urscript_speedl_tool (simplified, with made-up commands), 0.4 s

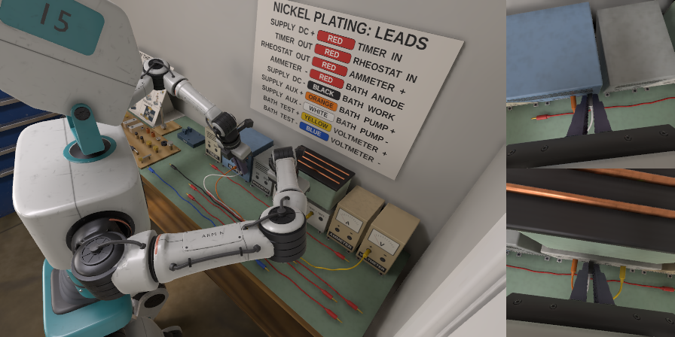R 186 713 709, 25 93 27, 73 0 -68, 11. L 12 713 873, 26 92 28, 73 0 -68, 11. Base. Camera 778, 5 63 78, 100 -7 0

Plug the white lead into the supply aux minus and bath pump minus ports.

right: speedl(in_tool([0.000, 0.001, 0.001, 0.00, 0.01, 0.00]), a=5)
right: rq_move(204)
left: speedl(in_tool([0.000, 0.001, -0.001, -0.01, 0.00, 0.00]), a=5)
left: rq_move(204)
set_base([-0.001, 0.000, -0.001])
